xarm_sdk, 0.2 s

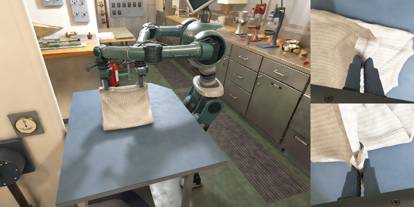R 404 146 993, -1 0 -100, 23 -97 0, 6. L 600 193 1002, 1 -1 -100, 23 -97 1, 7. Base. Camera 364 1174 1490, -4 -85 -52, -100 4 0
right.set_servo_cartesian([404.4, 145.8, 992.8, -179.9, 0.7, 13.5])
right.set_gripper_position(48)
left.set_servo_cartesian([599.9, 193.1, 1002.2, 179.2, -0.1, 13.1])
left.set_gripper_position(56)
base.move(0.0, 0.0, 0.0)

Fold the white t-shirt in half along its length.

right.set_servo_cartesian([406.0, 136.7, 983.8, -179.8, 0.7, 13.4])
right.set_gripper_position(50)
left.set_servo_cartesian([601.4, 182.0, 993.2, 179.1, -0.2, 13.1])
left.set_gripper_position(53)
base.move(0.0, 0.2, 0.0)
